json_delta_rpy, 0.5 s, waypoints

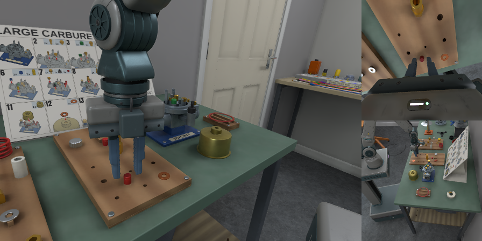R 462 12 30, 0 0 -100, -55 -84 0, 26. Camera 236 237 243, 46 -81 -36, -85 -52 7

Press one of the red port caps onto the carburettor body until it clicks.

{"arm": {"position": {"x": -0.1, "y": -0.2, "z": -10.3}}}
